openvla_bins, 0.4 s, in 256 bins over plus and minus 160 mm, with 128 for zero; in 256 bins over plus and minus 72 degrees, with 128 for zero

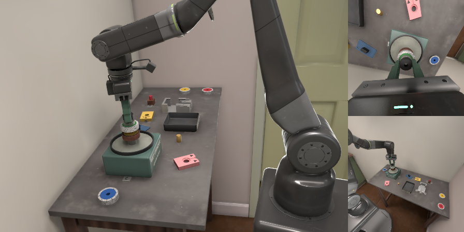R -140 -1 873, 7 90 44, 15 43 -89, 32. Base. Camera 1447, -7 -90 -44

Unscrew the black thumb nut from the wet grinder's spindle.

128 128 128 122 54 91 50 128 128 128
